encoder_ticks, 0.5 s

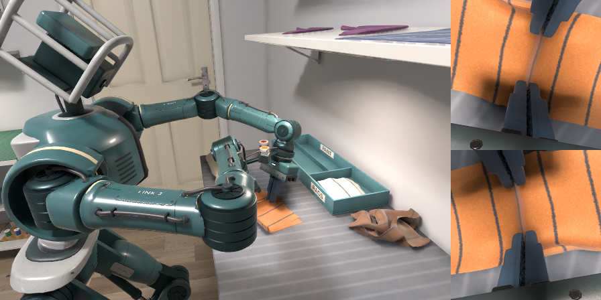R joints 89 26 -94 112 70 -77 65, 438 -14 22, 31 15 -94, 41 -91 -1, 2. L joints 95 8 -106 60 120 -85 -108, 507 16 19, -28 -13 -95, -42 91 0, 2. Torso joints 267. Base. Camera 303 -709 498, 10 92 -39, 99 -13 -7
3060,2338,984,3327,2842,1171,2791,2,3134,2144,842,2728,3415,1082,818,2,267,0,0,2048

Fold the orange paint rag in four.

3081,2340,1006,3329,2872,1151,2783,5,3152,2147,857,2728,3419,1059,824,4,267,0,0,2048
